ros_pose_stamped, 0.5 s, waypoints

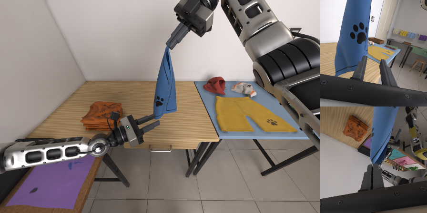R 522 -36 1248, -24 66 -71, -69 -63 -35, 2. L 410 23 996, 51 -86 0, -86 -51 0, 31. Base. Head 0 42. Camera 124 0 1330, 74 0 -67, 0 -100 0
right_pose: {position: {x: 0.5215, y: -0.0365, z: 1.2483}, orientation: {x: -0.868, y: 0.315, z: 0.247, w: 0.293}}
right_gripper: {position: 0.0018}
left_pose: {position: {x: 0.4104, y: 0.0230, z: 0.9964}, orientation: {x: 0.615, y: -0.349, z: 0.614, w: 0.350}}
left_gripper: {position: 0.0305}
base: {forward: 0.0000, left: 0.0000, turn_left: 0.000}
head: {pan: -0.001, tilt: 0.732}

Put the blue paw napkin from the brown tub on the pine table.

right_gripper: {position: 0.0000}
left_pose: {position: {x: 0.4215, y: -0.0011, z: 0.9953}, orientation: {x: 0.615, y: -0.350, z: 0.614, w: 0.350}}
head: {pan: -0.003, tilt: 0.732}
